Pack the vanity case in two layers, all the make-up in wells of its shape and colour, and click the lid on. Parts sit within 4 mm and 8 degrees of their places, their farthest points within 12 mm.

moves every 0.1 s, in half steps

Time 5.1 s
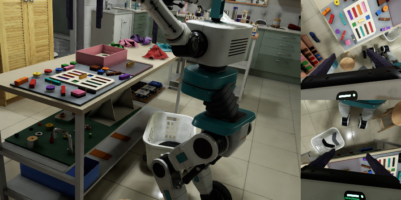C523 R525574626500600500432500427128e586518670 L437553544500600500568500573128e491506495

hold
B500500504
B500500514
B500500527
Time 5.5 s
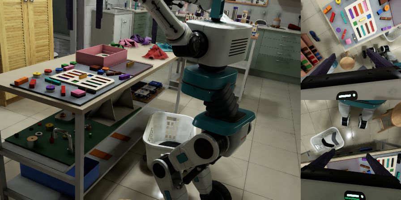C523 R524574624500600500434500425128e584518670 L438553539500600500566500575128e492506493

L500500496 B500500541
R498500498 B500500552
B500500561
L500500498 B500500568
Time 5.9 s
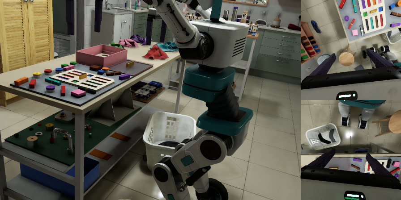C523 R514574612500600500448500415128e567518667 L444553514500600500553500585128e503506479

B500500573
B500500574
B500500572
B500500568
